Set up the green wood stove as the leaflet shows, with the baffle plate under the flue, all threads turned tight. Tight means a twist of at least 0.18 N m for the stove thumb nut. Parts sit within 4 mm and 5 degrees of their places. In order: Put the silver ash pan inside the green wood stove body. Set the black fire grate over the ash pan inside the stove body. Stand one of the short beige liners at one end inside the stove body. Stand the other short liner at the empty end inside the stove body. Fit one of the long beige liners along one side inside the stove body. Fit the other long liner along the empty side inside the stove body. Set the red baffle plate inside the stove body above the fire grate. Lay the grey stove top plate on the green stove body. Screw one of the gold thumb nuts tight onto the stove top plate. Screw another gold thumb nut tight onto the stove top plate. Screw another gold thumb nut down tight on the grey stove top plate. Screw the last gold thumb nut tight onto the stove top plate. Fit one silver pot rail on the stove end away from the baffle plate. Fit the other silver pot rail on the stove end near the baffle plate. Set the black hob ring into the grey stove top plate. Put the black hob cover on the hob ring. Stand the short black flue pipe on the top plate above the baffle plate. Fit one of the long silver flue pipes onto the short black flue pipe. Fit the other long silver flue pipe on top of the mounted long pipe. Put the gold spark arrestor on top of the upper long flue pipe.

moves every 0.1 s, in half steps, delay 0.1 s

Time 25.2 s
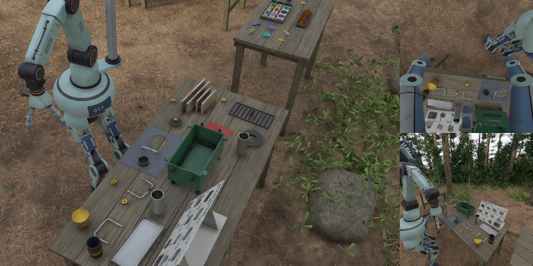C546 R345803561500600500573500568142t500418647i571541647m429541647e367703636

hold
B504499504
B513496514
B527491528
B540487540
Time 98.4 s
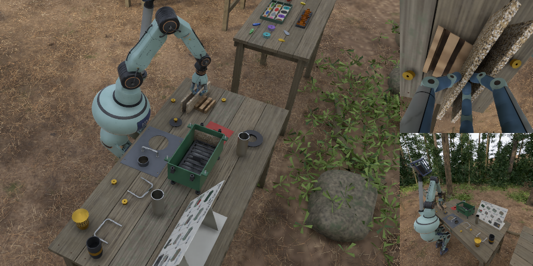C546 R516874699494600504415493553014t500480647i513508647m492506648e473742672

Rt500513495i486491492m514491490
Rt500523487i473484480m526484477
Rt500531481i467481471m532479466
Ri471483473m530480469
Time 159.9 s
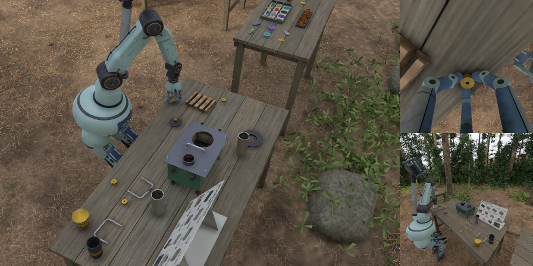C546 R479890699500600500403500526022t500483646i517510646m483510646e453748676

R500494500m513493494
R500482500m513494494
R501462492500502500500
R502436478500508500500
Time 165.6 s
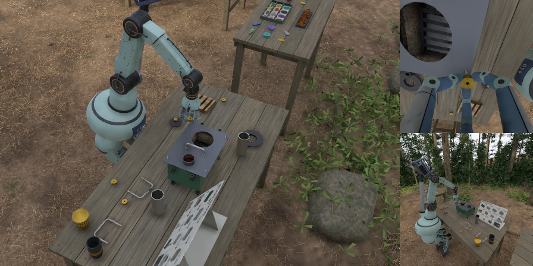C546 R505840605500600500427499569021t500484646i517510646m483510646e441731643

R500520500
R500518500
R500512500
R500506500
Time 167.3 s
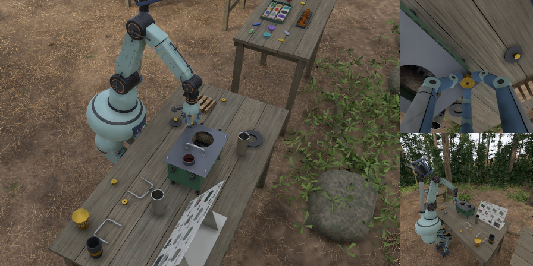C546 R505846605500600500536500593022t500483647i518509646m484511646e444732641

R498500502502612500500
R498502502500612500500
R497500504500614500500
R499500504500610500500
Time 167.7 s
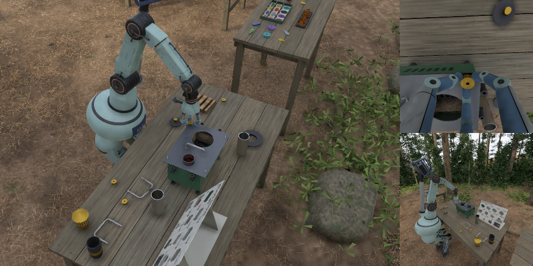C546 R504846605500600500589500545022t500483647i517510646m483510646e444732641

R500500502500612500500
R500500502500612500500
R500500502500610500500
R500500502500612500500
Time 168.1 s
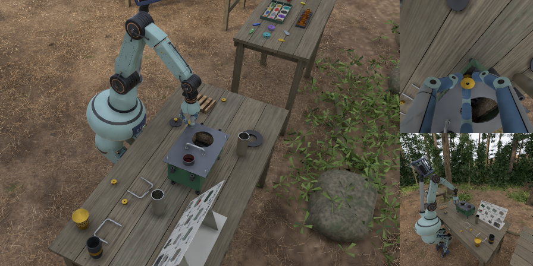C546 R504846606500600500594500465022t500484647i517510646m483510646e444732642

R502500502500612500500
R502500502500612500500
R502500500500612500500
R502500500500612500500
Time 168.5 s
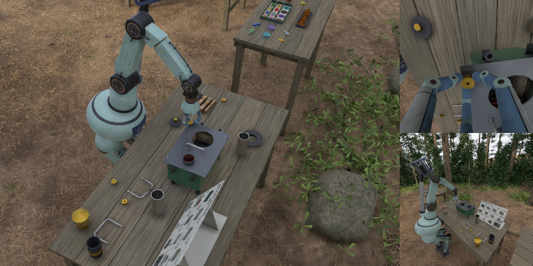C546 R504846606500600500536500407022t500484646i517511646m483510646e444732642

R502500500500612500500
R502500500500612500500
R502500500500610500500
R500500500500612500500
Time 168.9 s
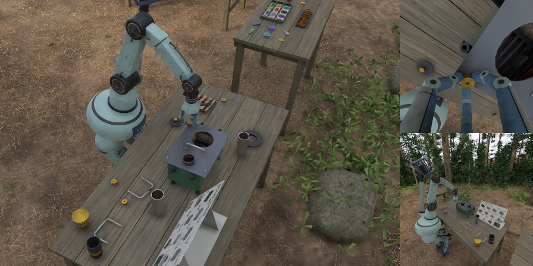C546 R505846606500600500455500411022t500484647i517511646m483510646e444732642

R500500498500614500500
R500500498500612500500
R500500498500612500500
R500500498500608500500
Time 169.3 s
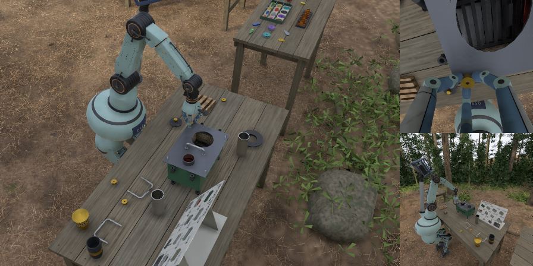C546 R505846606500600500403500474022t500484647i518510646m483510646e444732641

R498500500500588502500
R498500500500566502500
R500500500500534500500
R498500500500512500500
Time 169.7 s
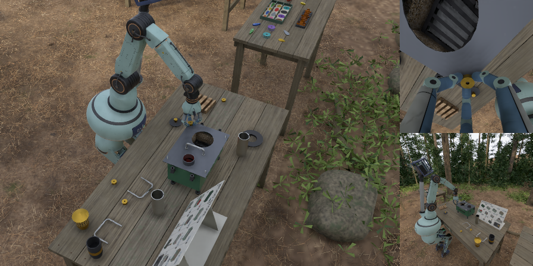C546 R505846605500600500406500533022t500483647i518510646m483510646e445733641

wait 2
Rt500506497i489496495m510496495
Rt500502499i496499499m503499499
Rt500499500i501501500m499501500
Rt500497500i503502500m497502500
Rt500495500i504503500m496502500
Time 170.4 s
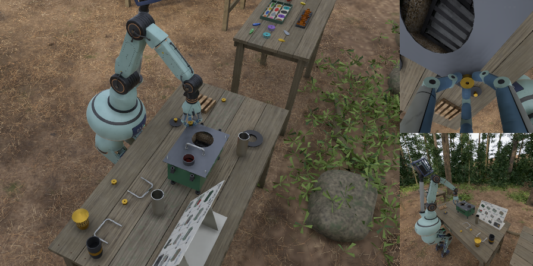C546 R505846605500600500406500534024t500482647i519511647m482510646e445733641

Rt500492500i506503500m494503500
Ri503501500m497502500
Rt500497499i501500500
R502500500500496500500
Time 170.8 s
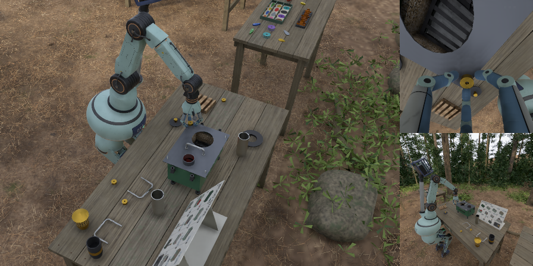C546 R505846605500600500406499534037t500474647i523513647m477513646e445733641

R502500500500476500500t500501500
R500500502500452500500i499500500
R500498502500424500500
R500498502500400500500
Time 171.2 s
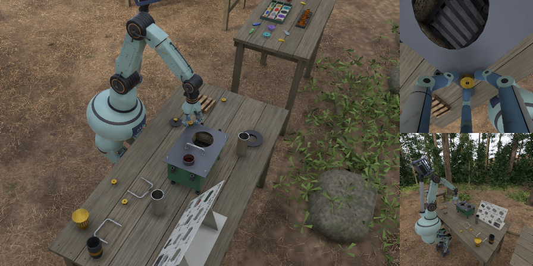C546 R505846606499600500400499509036t500475647i522513646m478513646e445733641

R500498502500388498500
R498498502500388498500
R498498502500390500500
R498500500500388500500
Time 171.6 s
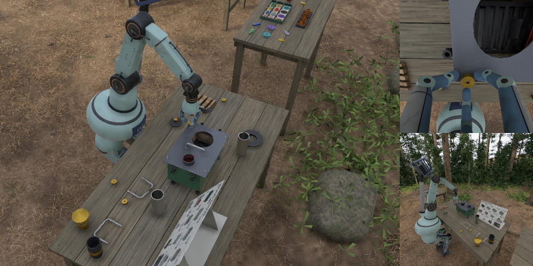C546 R505846606500600500425500434035t500475647i522513646m478513646e444732642

R498500500500386500500
R498500500500388500500
R498498500500386500500
R498500500500386498500
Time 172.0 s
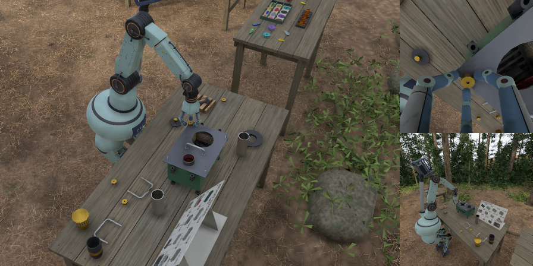C546 R504846606500600500510500400035t500475647i522513646m478513646e444732642

R498500500500386498500
R498500498500386500500
R498500498500386500500
R500500498500386500500
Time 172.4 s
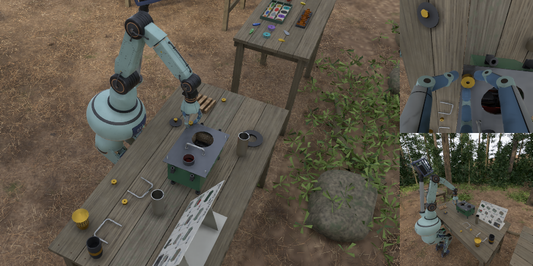C546 R504846606501600500575500433035t500475647i522513646m478513646e443732642

R500500498500388500500
R500500498500386500500
R500500498500386500500
R500500498500388500500
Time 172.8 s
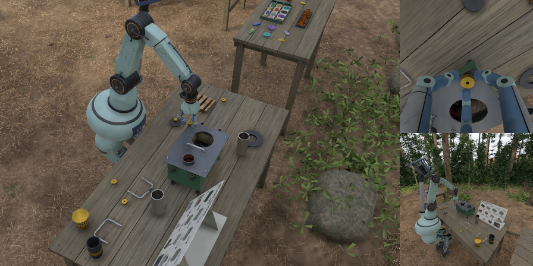C546 R504846605500600501599499511035t500475647i522513646m478513646e444732642

R502500498500386500500
R502500498500390500500
R502500500500390500500
R502500500500386500500
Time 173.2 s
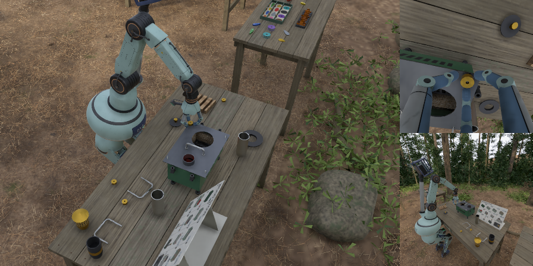C546 R504846605500600501550499587035t500475647i522513646m478513646e444732641

R502500500500386500500
R502500500500388498500
R502500500500388498500
R502500500500392500500
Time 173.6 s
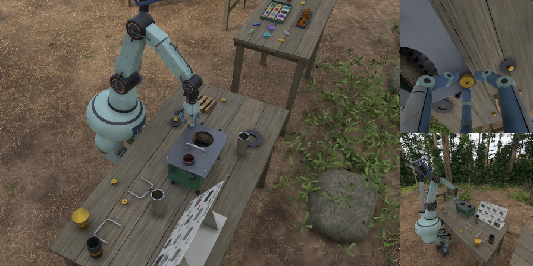C546 R505846605500600501478499597035t500475647i522513646m478513646e445733641

R502500502500410500500
R500500500500438500500
R500500500498466500500
hold
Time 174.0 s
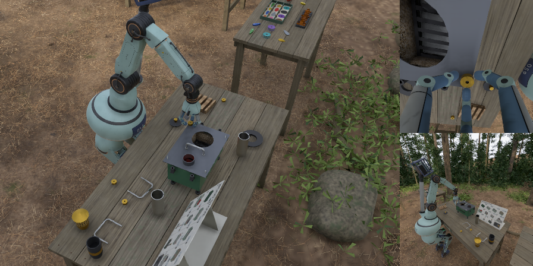C546 R505846605499600500427499569035t500475647i522513646m478513646e445733641

hold
hold
R498500500t500506500i496497500m503498500
hold
R498500500t500506500
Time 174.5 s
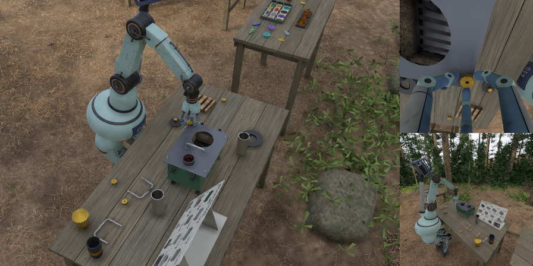C546 R505846605499600500426500567032t500477647i521512647m479513646e445732641

R498502500502504500500t500506500i496498500m503498501
R500500500502522500500t500506500i496498500m503498501
R500500500500548500500t500500499i496498500m504498500
R498500502500576500500i500500499m505497500
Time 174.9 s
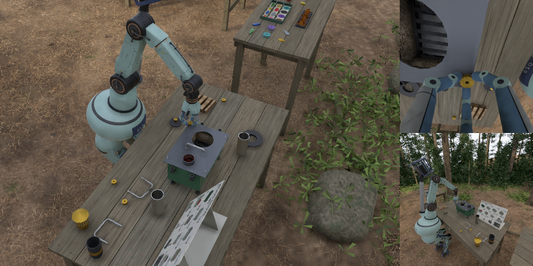C546 R505846605499600500439499579024t500482648i518510647m482511647e445732641

R498500502500600500500t500506497i494497497m505497497
R500500500500610500500t500512496i490496495m508495495
R500500500500614500500t500515495i486493494m512492493
R498500500500612500500t500513495m511491494
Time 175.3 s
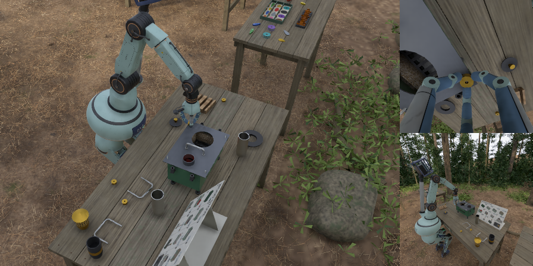C546 R505846605500600501513499599022t500483647i517509646m484511646e444732641

R500500502500612500500
R500500502500614500500
R500500500500612500500
R500500500500612500500
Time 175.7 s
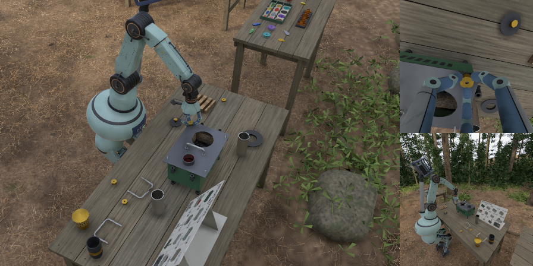C546 R504846605500600500576500565021t500483647i517509647m484511646e444732642

R500500500502614500500
R500500500502614500500
R502500500500612500500i487493493m510490494
R502500500500612500500
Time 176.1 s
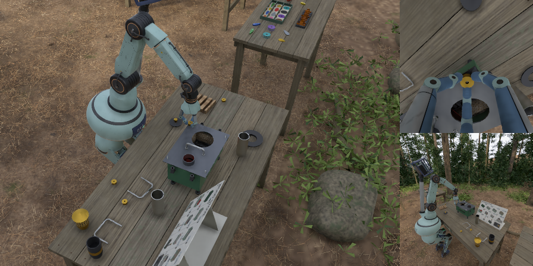C546 R504846606500600501599500487021t500483647i517509647m484511646e444732642

R500500500500614500500
R500500500500612500500
R500498500500612500500
R500498500500612500500
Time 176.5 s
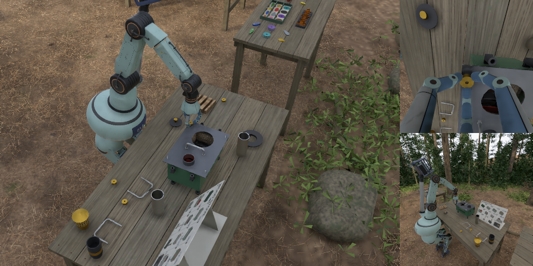C546 R504846606501600500547500412021t500483647i517509646m484511646e444732642

R500500500500612500500
R500500498500612500500
R500498498500612502500
R500498500500614502500
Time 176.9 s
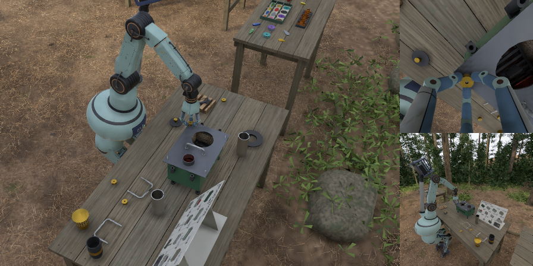C546 R505846606501600500476500403021t500483647i517509646m484510646e444732642

R500500500500612500500m509489494
R498500500500614500500
R498498500500614500500
R498498500500612500500
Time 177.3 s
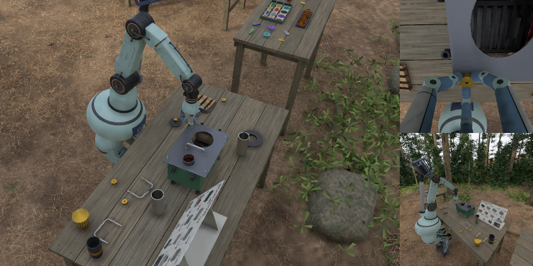C546 R505846606500600500412500453021t500483647i517509646m483510646e444732642

R498498500500608502500
R500498500500592502500
R500500500500566500500
R498498500500534500500
